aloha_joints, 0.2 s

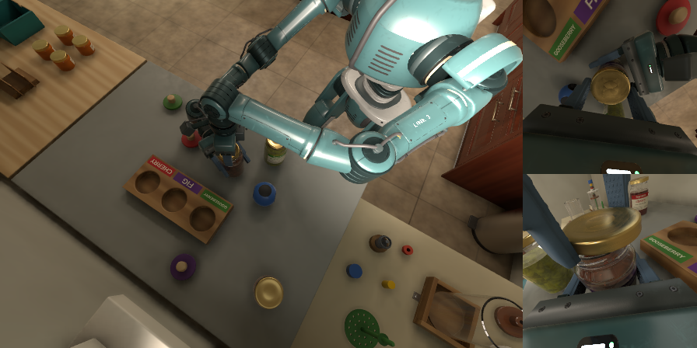R joints 50 6 -40 45 -72 78 -91, 542 48 914, -18 95 -27, 98 18 0, 70. L joints 87 10 -83 64 -95 94 26, 550 29 991, 0 0 -100, -47 -88 0, 65. Torso joints 417. Base. Camera 641 341 1571, -22 -33 -92, -88 47 4
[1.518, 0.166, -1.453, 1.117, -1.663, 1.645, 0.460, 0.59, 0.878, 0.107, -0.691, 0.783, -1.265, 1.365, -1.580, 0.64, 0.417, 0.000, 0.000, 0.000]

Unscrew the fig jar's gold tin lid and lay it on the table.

[1.518, 0.165, -1.453, 1.117, -1.663, 1.645, 0.459, 0.50, 0.879, 0.103, -0.687, 0.771, -1.258, 1.370, -1.583, 0.87, 0.417, 0.000, 0.000, 0.000]
